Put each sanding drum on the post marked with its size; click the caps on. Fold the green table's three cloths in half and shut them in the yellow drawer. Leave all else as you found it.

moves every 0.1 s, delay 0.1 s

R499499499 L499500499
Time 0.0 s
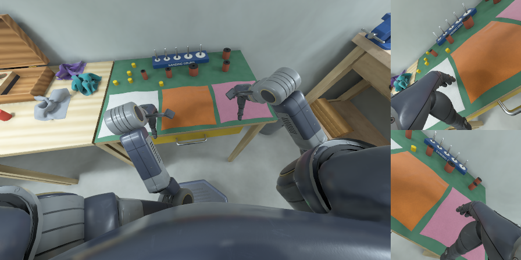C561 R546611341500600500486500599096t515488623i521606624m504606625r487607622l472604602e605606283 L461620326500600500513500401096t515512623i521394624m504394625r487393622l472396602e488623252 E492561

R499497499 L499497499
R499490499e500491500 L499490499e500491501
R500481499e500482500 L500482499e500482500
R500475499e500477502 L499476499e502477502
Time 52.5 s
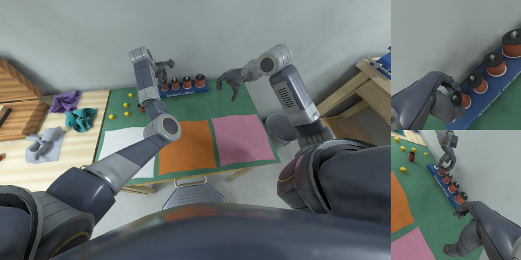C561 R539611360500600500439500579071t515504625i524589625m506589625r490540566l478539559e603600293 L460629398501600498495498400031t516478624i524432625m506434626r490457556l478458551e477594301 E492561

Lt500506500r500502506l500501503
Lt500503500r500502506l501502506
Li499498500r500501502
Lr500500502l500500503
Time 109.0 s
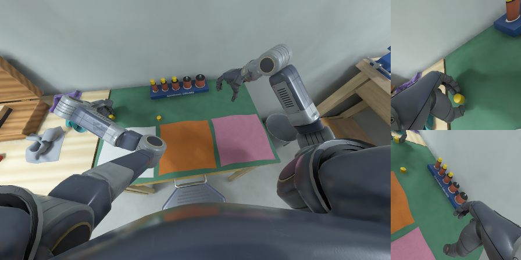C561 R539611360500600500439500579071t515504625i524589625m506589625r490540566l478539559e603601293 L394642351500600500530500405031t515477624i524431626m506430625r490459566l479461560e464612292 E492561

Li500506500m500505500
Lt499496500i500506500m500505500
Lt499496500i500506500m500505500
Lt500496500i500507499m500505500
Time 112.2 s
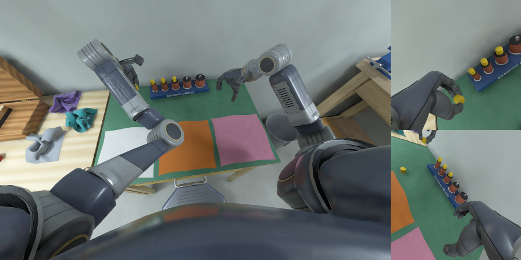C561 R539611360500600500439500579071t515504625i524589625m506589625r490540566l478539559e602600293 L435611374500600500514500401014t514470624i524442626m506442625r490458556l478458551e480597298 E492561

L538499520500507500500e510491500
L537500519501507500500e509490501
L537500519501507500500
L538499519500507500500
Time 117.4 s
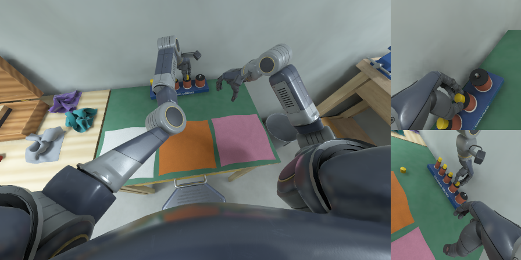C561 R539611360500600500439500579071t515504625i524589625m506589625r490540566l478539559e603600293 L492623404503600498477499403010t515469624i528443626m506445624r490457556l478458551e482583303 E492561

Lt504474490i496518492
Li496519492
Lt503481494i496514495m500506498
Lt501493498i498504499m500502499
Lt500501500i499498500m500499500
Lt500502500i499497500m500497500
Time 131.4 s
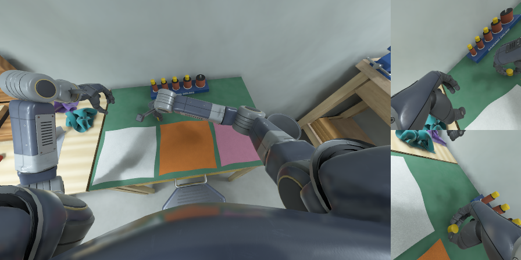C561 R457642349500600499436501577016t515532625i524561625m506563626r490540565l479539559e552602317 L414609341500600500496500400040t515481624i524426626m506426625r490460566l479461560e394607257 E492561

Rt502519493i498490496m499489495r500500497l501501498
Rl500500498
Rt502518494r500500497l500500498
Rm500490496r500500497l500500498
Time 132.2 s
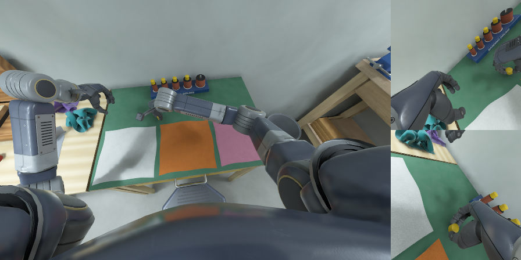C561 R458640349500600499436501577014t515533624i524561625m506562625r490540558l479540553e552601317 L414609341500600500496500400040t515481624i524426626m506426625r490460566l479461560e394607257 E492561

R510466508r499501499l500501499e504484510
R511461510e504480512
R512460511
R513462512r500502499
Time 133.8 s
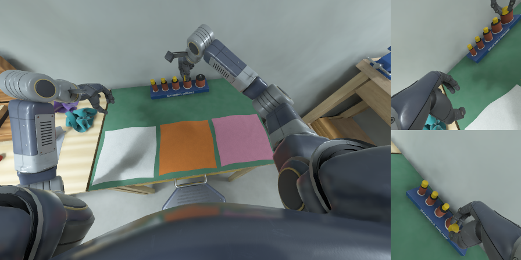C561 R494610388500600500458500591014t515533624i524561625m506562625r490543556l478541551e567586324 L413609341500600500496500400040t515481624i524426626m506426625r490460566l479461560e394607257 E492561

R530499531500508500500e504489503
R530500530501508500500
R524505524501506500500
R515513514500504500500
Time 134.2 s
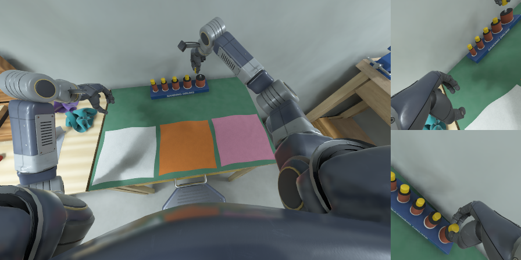C561 R508610402500600500470500595014t515533624i524561625m506562625r490543556l478541551e569582324 L413609341500600500496500400040t515481624i524426626m506426625r490460566l479461560e394607257 E492561

R507517505
R502516501
R501511499
R500504498501500500500
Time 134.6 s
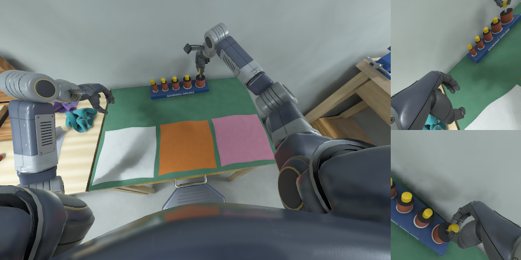C561 R512617407500600499473501596014t515533624i524561625m506562625r490543556l478541551e569584324 L413609340500600500496500400040t515481624i524426626m506426625r490460566l479461560e394607257 E492561

hold
hold
hold
R501501499
R501502499
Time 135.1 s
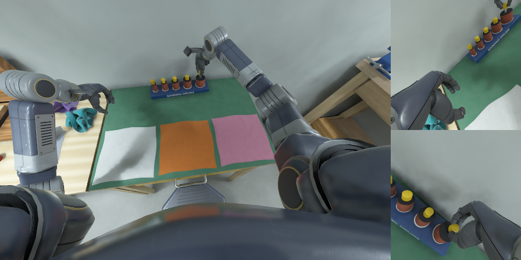C561 R512618406500600500473500596014t515533624i524561625m506562625r490543556l478541551e569585323 L413609341500600500496500400040t515481624i524426626m506426625r490460566l479461560e394607257 E492561

R501504499501500501500
R500505499
R501504499
R501504499
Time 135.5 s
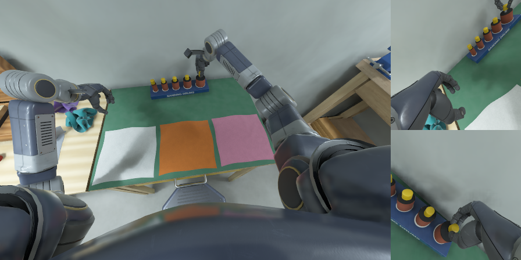C561 R511620406499600501473499596014t515533624i524561625m506562625r490543556l478541551e570587323 L413609341500600500496500400040t515481624i524426626m506426625r490460566l479461560e394607257 E492561

R501504499
hold
hold
hold
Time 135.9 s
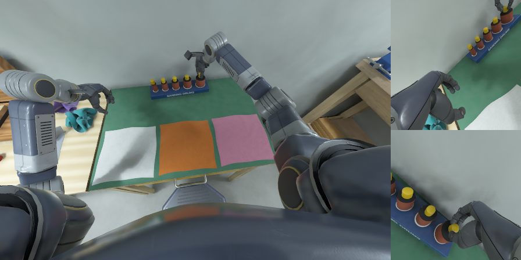C561 R512622406499600501473499596014t515533624i524561625m506562625r490543556l478541551e570588322 L413609341500600500496500400040t515481624i524426626m506426625r490460566l479461560e394607257 E492561

hold
R501500499t503523491i498488496m500488495
R501501499t505534484i497482494m499482492
R501503499t505536482i497481493m499481491
R500503499t505536482i497481492
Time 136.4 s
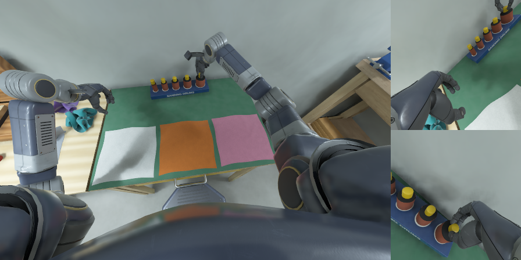C561 R512622406499600501473499596013t515534624i524560625m506562625r490543556l478541551e570588322 L413609341500600500496500400040t515481624i524426626m506426625r490460566l479461560e394607257 E492561

R501504499
R501506499
R501506499
R501507499
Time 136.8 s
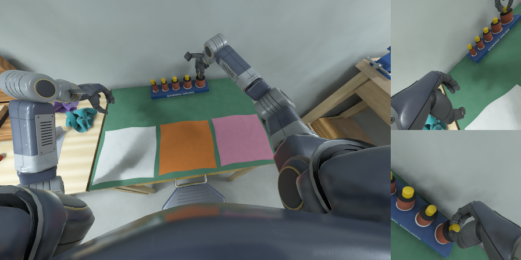C561 R511623407499600501473499596010t516535624i524558625m504561625r490543556l478541551e569588322 L413609341500600500496500400040t515481624i524426626m506426625r490460566l479461560e394607258 E492561

R501508500
hold
R502507499
hold
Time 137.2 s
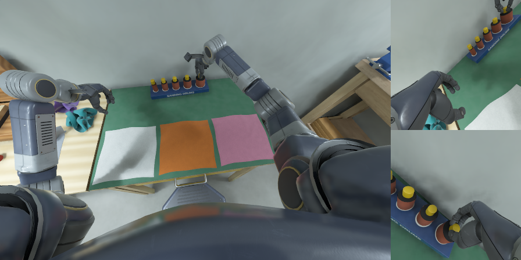C561 R511623407499600502473498596010t517535624i524558624m504561624r490543556l478541551e569589323 L413609341500600500496500400040t515481624i524426626m506426625r490460566l479461560e394607258 E492561

hold
R502505499t501531485i497486494m501484492
R502504499t500529487i497488495m502485493
R502502499t500527488m502486493
R501499499t500526489i497489496m501486494
R501498499t499525490i497489496m500487495
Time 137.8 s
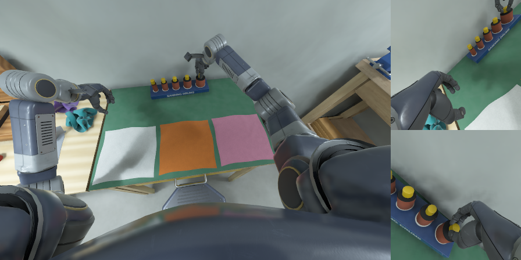C561 R511623407499600501473499596011t517535624i524558624m506562624r490543556l478541551e569588322 L413609341500600500496500400040t515481624i524426626m506426625r490460566l479461560e394607258 E492561

R501497499
Rt499524490i497489496
Rt499521492i497490497m499488495l500500499
Rt499524491i497489496m499487494
Rt499523491
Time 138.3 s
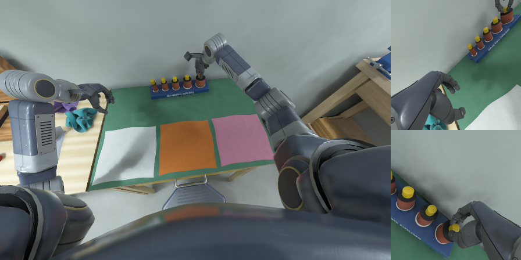C561 R511623406499600501473499596012t516534624i524559625m506562625r490543556l478542551e569588322 L413609341500600500496500400040t515481624i524426626m506426625r490460566l479461560e394607257 E492561

Rt500518494i498492497m500490496
Rt500506498i500497499m500496499
Rt500499500i500501500m500501500
Rt500498500i500502500m500502500
Rt500497500i500503500m500503500
Rt500497500i500504500m500504500
Rt499487500i500513500m500511500r500498504l501499503
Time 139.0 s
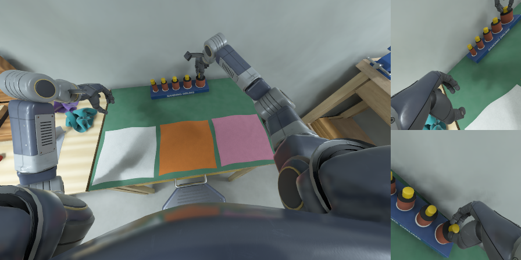C561 R511623406499600501473499596018t516531624i524562625m505565625r490543556l478541550e569588322 L413609340500600500496500400040t515481624i524426626m506426625r490460566l479461560e394607257 E492561

Rt499489500i499513500m501508500r500499503l501497504
Ri500509500r500498507l501498506
Ri500502500r500500504l500499503
Rr500500504l500500502
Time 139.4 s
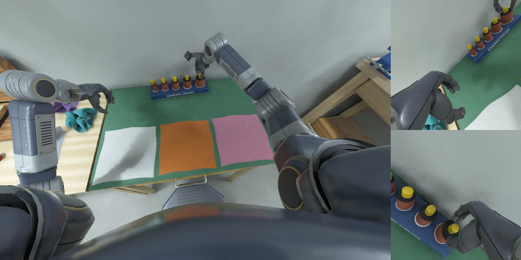C561 R511622407499600501473499596040t515520624i524575625m506574626r490541560l479539555e569588322 L413609341500600500496500400040t515481624i524426626m506426625r490460566l479461560e394607257 E492561

Rr500500502l500500502
Rr500500502
Rr500500502
Rl501500502
Rr500499501
Rr500499501
hold
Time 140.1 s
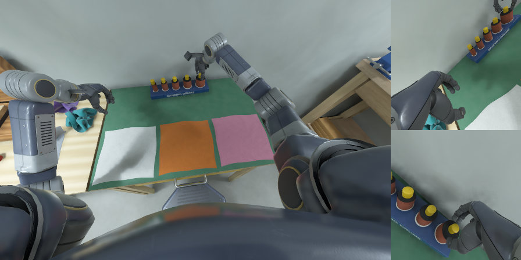C561 R511623406499600501473499596040t515519624i524574625m506574626r490540566l479539560e569588322 L413609341500600500496500400040t515481624i524426626m506426625r490460566l479461560e394607257 E492561

hold
hold
R500500499
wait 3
R501491498e501493503
R501483498
R502476497
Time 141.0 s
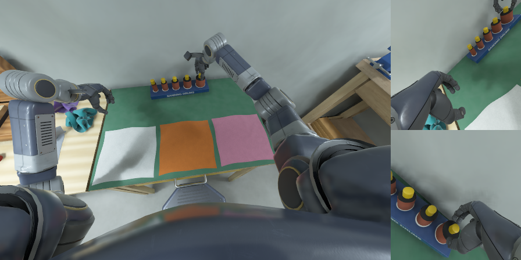C561 R511621406499600501473499596040t515519624i524574625m506574626r490540566l479539560e570587322 L413609341500600500496500400040t515481624i524426626m506426625r490460566l479461560e394607257 E492561

R504474493
R510480483500499500500
R516489472499498500500
R520495465499497500500e528512486
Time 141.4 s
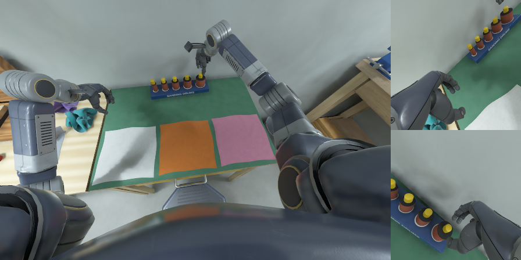C561 R513612403499600501472499596040t515519624i524574625m506574626r490540566l479539560e573585322 L413609340500600500496500400040t515481624i524426626m506426625r490460566l479461560e394607257 E492561

R521499462499496500500e529513483
R522501461499496500500e527515480
R521501460499497500500e525515479
R521501460499497499500
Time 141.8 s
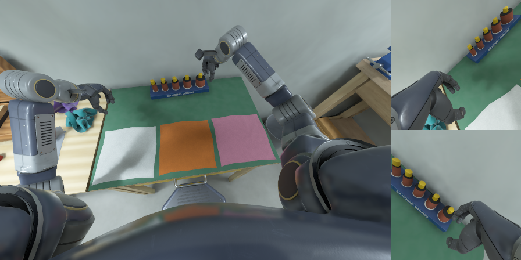C561 R522611387499600501468499595040t515519624i524574625m506574626r490540566l479539560e586591315 L413609341500600500496500400040t515481624i524426626m506426625r490460566l479461560e394607257 E492561

R521500462499496499500
R518500466
R515501472499498500500
R512501479499498500500
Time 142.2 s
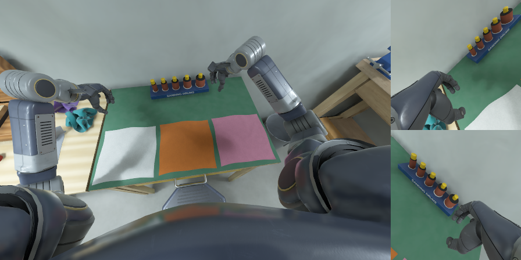C561 R530611371500600501464499593040t515519624i524574625m506574626r490540566l479539560e595597305 L413609341500600500496500400040t515481624i524426626m506426625r490460566l479461560e394607257 E492561

R508500485
R504500491
R501500496500499500500
hold
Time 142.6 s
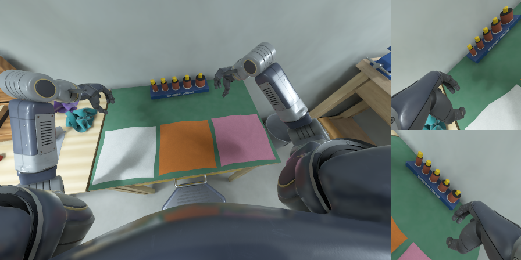C561 R534611364500600500462500593040t515519624i524574625m506574626r490540566l479539560e597600300 L413609341500600500496500400040t515481624i524426626m506426625r490460566l479461560e394607257 E492561

hold
E506499
E524496
E551492
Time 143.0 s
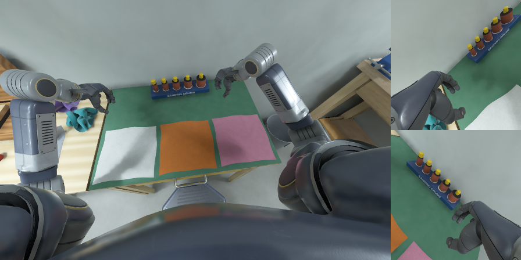C561 R536611364500600500463500593040t515519624i524574625m506574626r490540566l479539560e598600298 L415609342500600500495500400040t515481624i524426626m506426625r490460566l479461560e394607259 E493561

E581486
E609482
E633478
E650475
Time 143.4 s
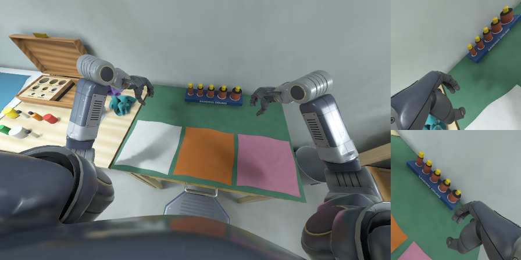C557 R579612343500600500498500600040t515519624i524574625m506574626r490540566l479539560e614601260 L458610366500600500460500408040t515481624i524426626m506426625r490460566l479461560e409608295 E513557

E660473
E661473
E655474
E640477
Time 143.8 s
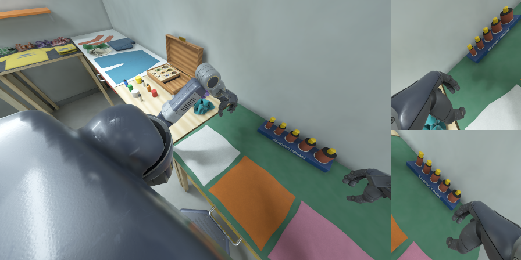C550 R630614269500600500562500578040t515519624i524574625m506574626r490540566l479539560e604603182 L552611363500600500411500455040t515481624i524426626m506426625r490460566l479461560e469609340 E553550

E618480
E590485
E557490
hold
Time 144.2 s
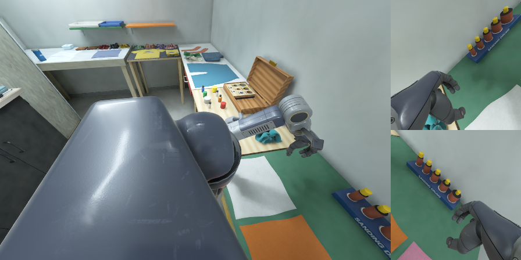C546 R631615202500600500592500538040t515519624i524574625m506574626r490540566l479539560e566604138 L608613323500600500400500504040t515481624i524426626m506426625r490460566l479461560e525611342 E582546

hold
hold
hold
hold
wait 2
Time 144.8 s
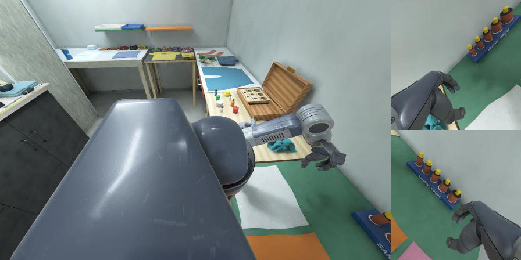C545 R629615194500600500595500532040t515519624i524574625m506574626r490540566l479539560e560605134 L614613315500600500401500511040t515481624i524426626m506426625r490460566l479461560e532611341 E586545

E493501
E473504
E445507
E413511
E385515
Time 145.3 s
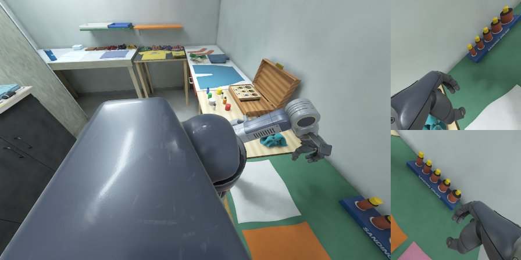C546 R632615206500600500591500541040t515519624i524574625m506574626r490540566l479539560e569604141 L605613326500600500400500501040t515481624i524426626m506426625r490460566l479461560e521611343 E580546

E363518
E349520
E343520
E346519
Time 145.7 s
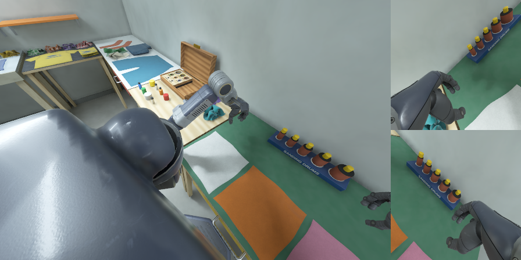C550 R627614279500600500556500583040t515519624i524574625m506574626r490540566l479539560e608603190 L541611366500600500415500448040t515481624i524426626m506426625r490460566l479461560e460609337 E548550

E359518
E380515
E408512
E440508
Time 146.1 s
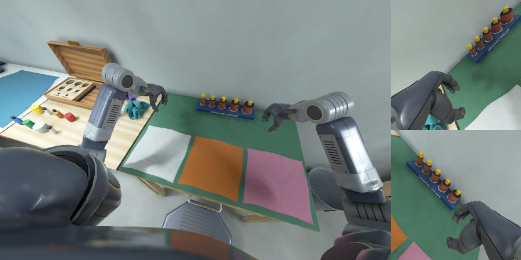C554 R576613345500600500495500600040t515519624i524574625m506574626r490540566l479539560e614602262 L455610364500600500462500407040t515481624i524426626m506426625r490460566l479461560e408608292 E512554

hold
hold
hold
hold
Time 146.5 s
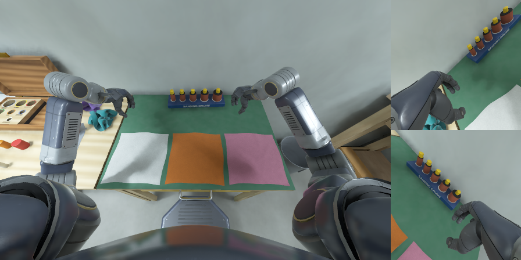C556 R552612358500600500475500597040t515519624i524574625m506574626r490540566l479539560e606601284 L429610352500600500482500402040t515481624i524426626m506426625r490460566l479461560e398608272 E500556

hold
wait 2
B498501500
B492505500
B484510500
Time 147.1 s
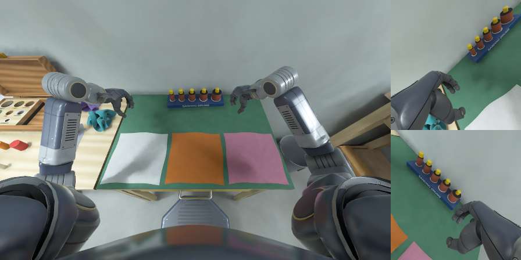C556 R551612358500600500475500597040t515519624i524574625m506574626r490540566l479539560e606601285 L429610351500600500482500402040t515481624i524426626m506426625r490460566l479461560e398608271 E500556

B476515500
B468520500
B461524500
B456527500
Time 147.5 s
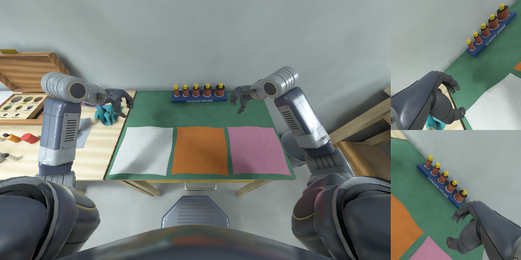C556 R551612357500600500475500597040t515519624i524574625m506574626r490540566l479539560e607601286 L429610351500600500482500402040t515481624i524426626m506426625r490460566l479461560e399608273 E500556

B451530500
B447533500
B445534500
B443535499
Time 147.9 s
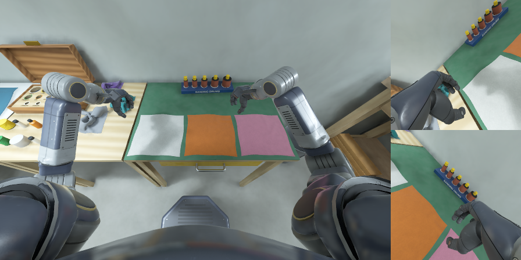C556 R551612357500600500475500597040t515519624i524574625m506574626r490540566l479539560e607601287 L429610351500600500482500402040t515481624i524426626m506426625r490460566l479461560e399608274 E500556

B442535499
B443535500
B445534500
B448532500
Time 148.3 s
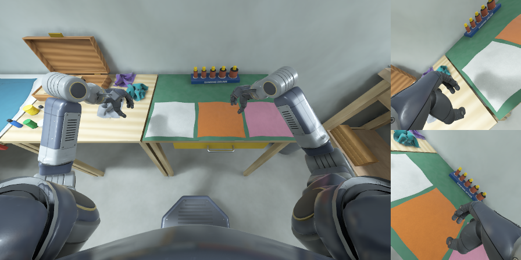C556 R551612358500600500475500597040t515519624i524574625m506574626r490540566l479539560e608601288 L429610351500600500482500402040t515481624i524426626m506426625r490460566l479461560e400608275 E500556

B452530500
B457527500
B463523500
B469518500
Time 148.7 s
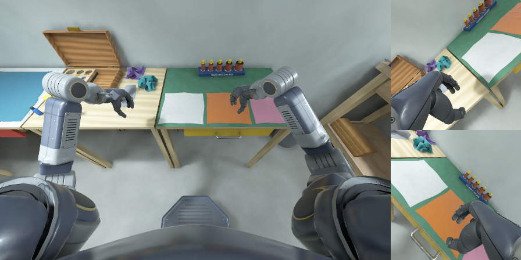C556 R552612358500600500475500597040t515519624i524574625m506574626r490540566l479539560e607601288 L429610352500600501482501402040t515481624i524426626m506426625r490460566l479461560e400608274 E500556

B477514500
B485510500
B493505500
hold
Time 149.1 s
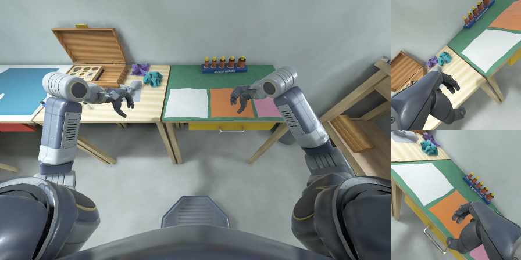C556 R552612358500600500475500597040t515519624i524574625m506574626r490540566l479539560e606601286 L429610352500600501482501402040t515481624i524426626m506426625r490460566l479461560e399608273 E500556

hold
hold
hold
hold
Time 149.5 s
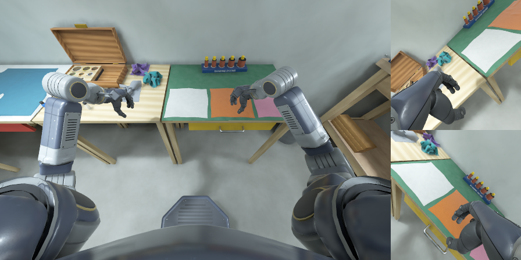C556 R551612358500600500475500597040t515519624i524574625m506574626r490540566l479539560e605601284 L429610351500600500482500402040t515481624i524426626m506426625r490460566l479461560e398608271 E500556

hold
hold
hold
R502504497503501500500
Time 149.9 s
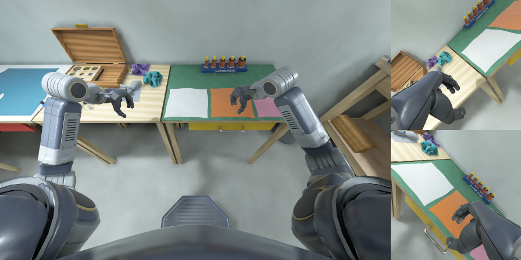C556 R551612358500600500475500597040t515519624i524574625m506574626r490540566l479539560e606601285 L429610351500600500482500402040t515481624i524426626m506426625r490460566l479461560e398608271 E500556

R503508493506501501500
R504512489509502502500
R506516488512503502500
R507520486514503503500
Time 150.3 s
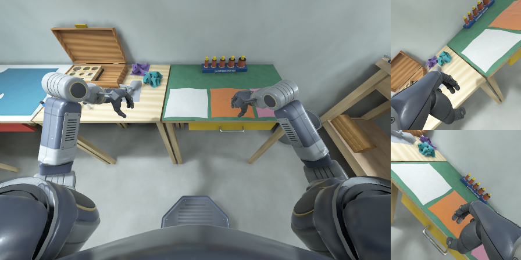C556 R553617355498599511477489597040t515519624i524574625m506574626r490540566l479539560e605608277 L429610351500600500482500402040t515481624i524426626m506426625r490460566l479461560e398608271 E500556

R507522485514503503500
R506520485514503502500e469534442
R505519487513503502500e469525444
R505517489512503502500e474514449
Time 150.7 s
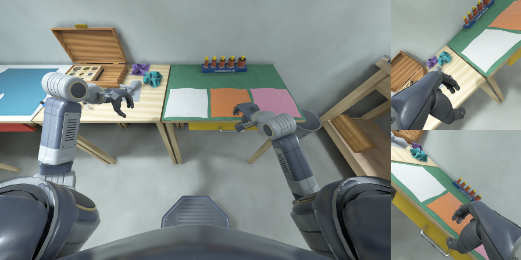C556 R555625350495595532483468593040t515519624i524574625m506574626r490540566l479539560e595624253 L429610351500600500482500402040t515481624i524426626m506426625r490460566l479461560e398608272 E500556

R506515490511504502500e487503455
R506514491511504502500e519484464
R506516491510503502500e542470474
R504517491509502502500e540469482
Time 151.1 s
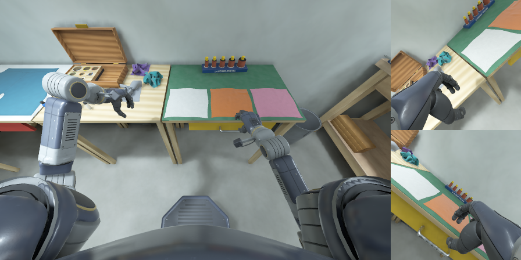C556 R558632347495587548489451587040t515519624i524574625m506574626r490540566l479539560e592625233 L429610351500600500482500402040t515481624i524426626m506426625r490460566l479461560e398608272 E500556

R503516493510502502500e529474490
R502515494510502502500e522479495
R501515495509502501500e514486498
R501515497509502501500e507493501
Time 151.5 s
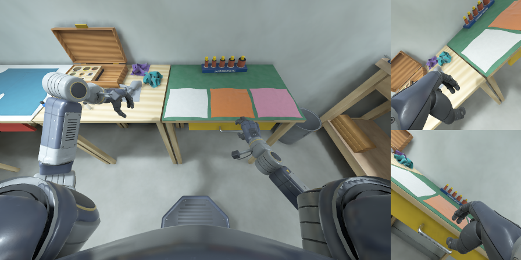C556 R559639345495579561493439579040t515519624i524574625m506574626r490540566l479539560e606613227 L429610351500600500482500402040t515481624i524426626m506426625r490460566l479461560e398608272 E500556

R501515499510502501500e503498502
R501518500512502501500e498504504
R500520502514503501500e496507508
R499522503515503501500e498508518
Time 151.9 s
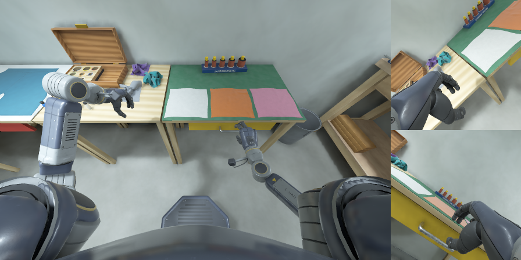C556 R559647345497569573496427569040t515519624i524574625m506574626r490540566l479539560e607612228 L429610352500600500482500402040t515481624i524426626m506426625r490460566l479461560e398608272 E500556

R498524503516502501500e498509526
R499523502515502501500e497509529
R499519502513502501500e494509528
R499514502510502501500e493509523
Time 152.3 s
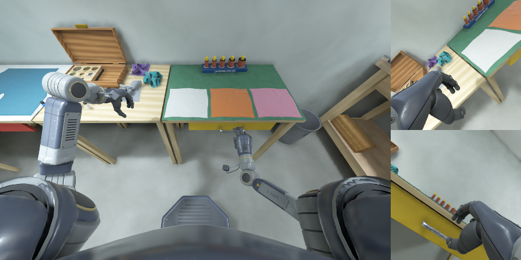C556 R559656347499550586499414550040t515519624i524574625m506574626r490540566l479539560e606615237 L429610351500600500482500402040t515481624i524426626m506426625r490460566l479461560e398608272 E500556

R500510501507502501500e493507516
R500506500504501500500e495504509
Re498502504
hold
